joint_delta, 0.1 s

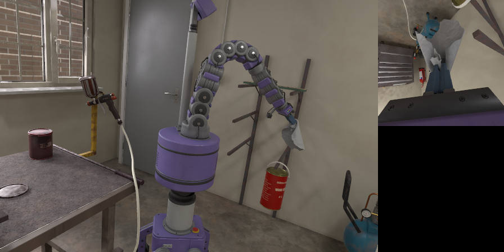R joints 0 5 -7 32 -53 -6 58, 610 51 1089, 73 13 -67, -16 99 1, 4. Torso joints 70. Base. Camera -172 -1298 1351, 12 96 -24, 99 -10 11

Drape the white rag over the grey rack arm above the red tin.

R523514482493490468472496 B500500500
